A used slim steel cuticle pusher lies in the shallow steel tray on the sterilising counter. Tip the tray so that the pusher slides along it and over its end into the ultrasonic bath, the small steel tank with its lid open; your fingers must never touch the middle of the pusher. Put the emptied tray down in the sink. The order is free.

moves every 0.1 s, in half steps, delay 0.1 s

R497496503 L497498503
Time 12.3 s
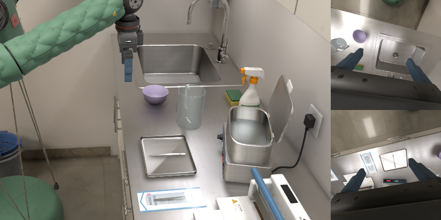C531 R482634530500600500485500599110e379621471 L481614687500600500485500599110e430578801

hold
R500500500
R506504501
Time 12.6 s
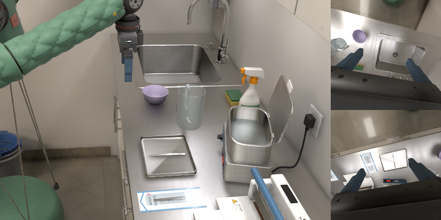C531 R482634530500600500485500599110e379621471 L481614687500600500485500599110e430578801

R511510500
R518516499
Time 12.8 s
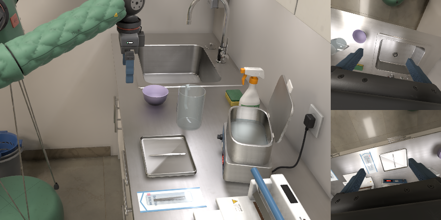C531 R484635530500600500485500599110e379621471 L481614687500600500485500599110e430578801

R522522499502502501500
R528528497
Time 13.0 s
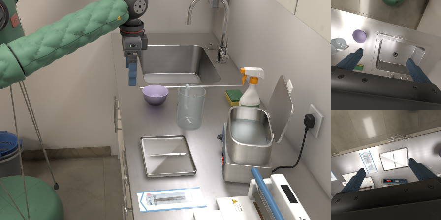C531 R486638530499600500486500599110e380620471 L481614687500600500485500599110e430578801

R532534497
R535538496
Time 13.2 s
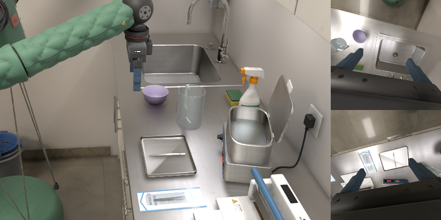C531 R491643529499600501486499599110e382619472 L481614687500600500485500599110e430578801

R537544495503500499500
R540548494e531490509
